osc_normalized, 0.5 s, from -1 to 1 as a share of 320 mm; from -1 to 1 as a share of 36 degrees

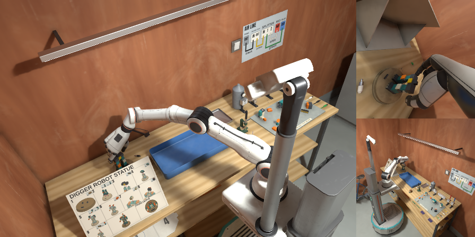R 762 468 138, 39 14 -91, -32 95 1, 52, tips 21 17 177, 21 118 178, 9 62 97, -14 59 84, -31 57 77. Base. Camera -339 650 1251, 66 -37 -65, -58 -81 -12

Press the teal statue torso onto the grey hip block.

[-0.002, -0.010, 0.120, -0.002, 0.003, -0.014, 0.35, 0.001, 0.018, 0.000, 0.000, -0.017, 0.000, 0.000, 0.001, 0.013, 0.000, -0.004, 0.020, 0.002, -0.004, 0.016, 0.000, 0.000, 0.000]
